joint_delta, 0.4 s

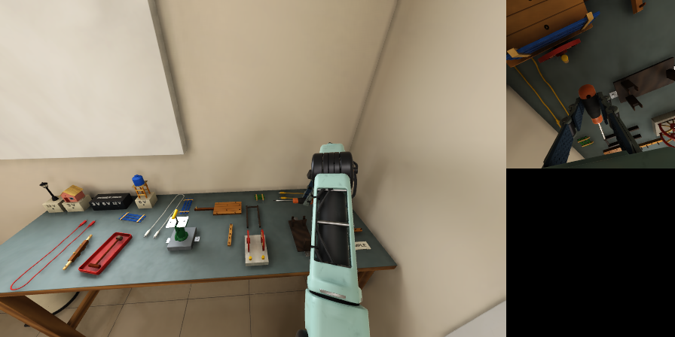R joints 23 57 -17 55 28 75 65, 612 -273 82, 7 23 -97, -96 29 0, 32. Torso joints 306. Base. Camera 9 118 666, 84 -16 -51, -18 -98 0

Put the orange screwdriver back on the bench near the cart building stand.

R508581517420499492472468 B500500500
